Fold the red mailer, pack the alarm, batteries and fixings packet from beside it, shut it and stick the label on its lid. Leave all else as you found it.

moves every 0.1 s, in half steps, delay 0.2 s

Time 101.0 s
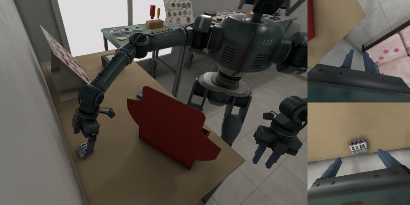C541 R439644345472594479562501422110e489575422 L602628323491597476594500465031e678557347

hold
hold
hold
R498512500500506500476
R494524501500510500500
R496530501500508500500
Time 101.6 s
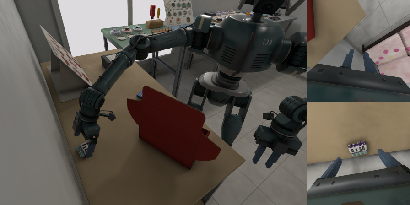C541 R439645345471593478561500421104e489576421 L602628323491597476594500465031e678557347

R498528500e510512488
R500528500
R500526500
R500518500
hold
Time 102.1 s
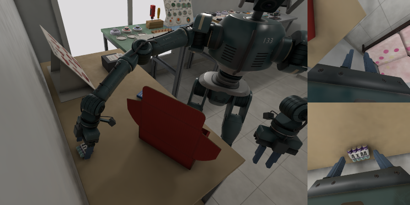C541 R439652345471593479558500419086e492580418 L602628323491597476594500465031e678556347

R500504500
hold
R500504500500502500466
hold
hold
hold
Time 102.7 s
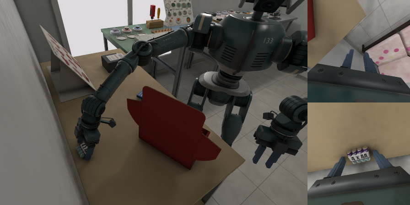C541 R439653345471593479557499418074e492580418 L602628323491597476594500465031e678556347

hold
hold
R498502502
R498492502502500500492
R498474502502498500500
R501436504500496500500
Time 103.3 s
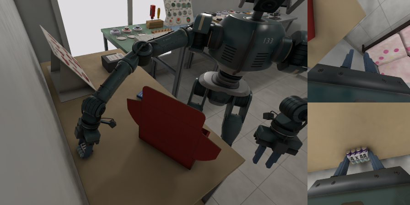C541 R439653345471593479557500418058e492580418 L602628323491597476594500465031e678556347

R507406515500492500500
R521410539502490498500e458434576
R535436565502490498500e458444598
R547462585502492498500e460464614
R553478597504492497500e471478620
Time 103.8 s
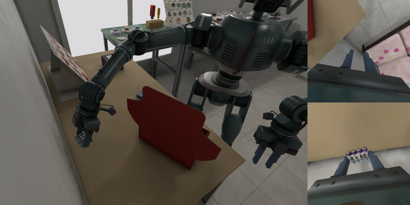C541 R442636350473594479562500422058e484567433 L602628323491597476594500465031e678556347

R553482601504492497500
R556484602504492497500
R556484602502492498500
R555486600502490498500
R564486591502490498500
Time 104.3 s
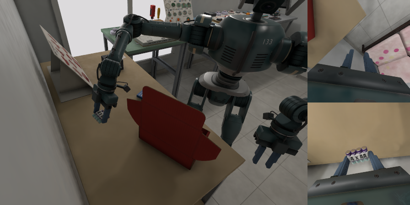C541 R455630375475595478568501426058e479565464 L602628323491597476594500465031e678557347

R578488576504490497500
R591492535504490497500
R600496491504490497500e495488483
R605500460503490495500e488476443
R605502448503492495500e487474423
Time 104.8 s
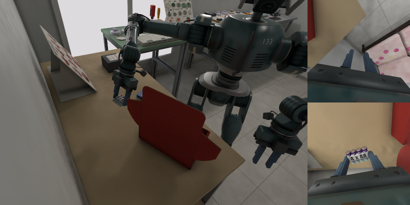C541 R475627392479595478574501433058e481568478 L602628323491597476594500465031e678556347

R602502444502492498500e489480413
R597498439502490498500e496476403
R583498427502490498500
R564496412502490498500
R554498420502492498500
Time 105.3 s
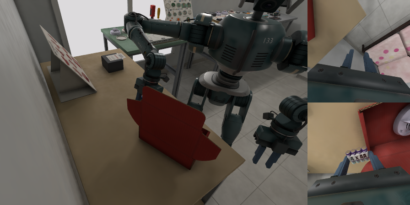C541 R501627378483596479579501439058e479562454 L602628323491597476594500465031e678556347

R547502443500494498500
R532502470
hold
hold
hold
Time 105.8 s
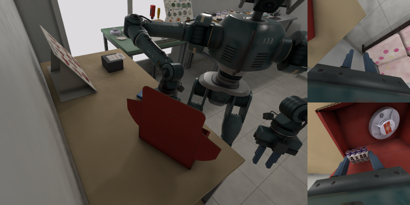C541 R513627363485597479582500443058e482560438 L602628323491597476594500465031e678556347

R498532500
R498566500e502518488
R498586500
R500582500
R500574502
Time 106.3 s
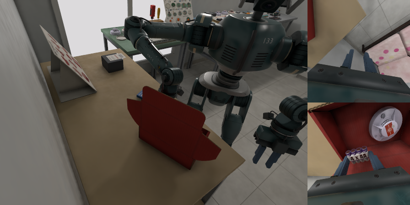C541 R512634363485597479582500443058e482562437 L602628323491597476594500465031e678556347

R500558502500500498500
R500538500
R500522500
R500510500
hold
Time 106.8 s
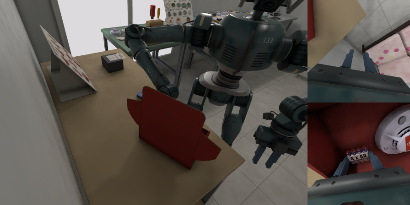C541 R512652363486597479582500443058e483570434 L602628323491597476594500465031e678556347

hold
R500500500500500500510
R500500500500500500506
hold
hold
